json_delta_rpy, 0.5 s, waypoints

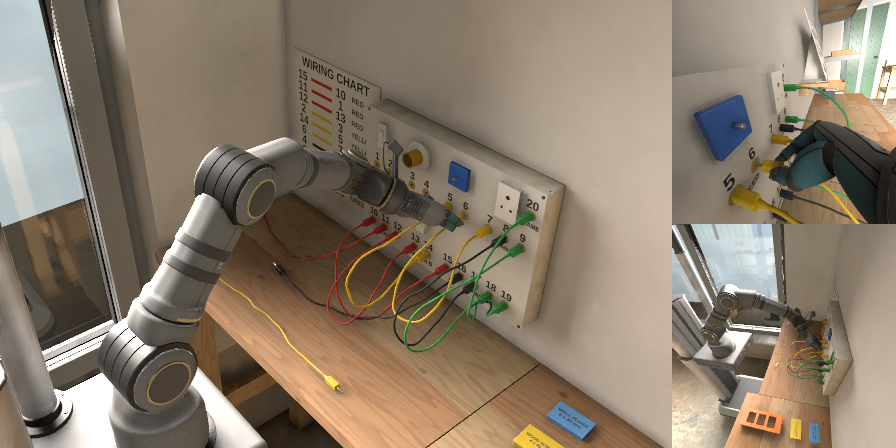R 652 4 265, 78 -1 -62, -1 -100 0, 0, tips 12 31 104, 14 49 106, 6 38 53. Base. Camera -183 -690 993, 52 64 -57, 77 -63 0

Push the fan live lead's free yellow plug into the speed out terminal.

{"arm": {"position": {"x": 17.2, "y": 3.4, "z": 0.2}, "rotation": {"roll": 0.0, "pitch": 0.2, "yaw": -0.3}, "grip": 0.01, "thumb": {"thumb_x": 5.0, "thumb_y": 27.9, "thumb_z": -14.5}, "index": {"index_x": 5.8, "index_y": -30.1, "index_z": -16.0}, "middle": {"middle_x": 0.0, "middle_y": 0.0, "middle_z": -0.1}}, "base": {"forward": -0.1, "left": 0.0, "turn_left": 0.0}}
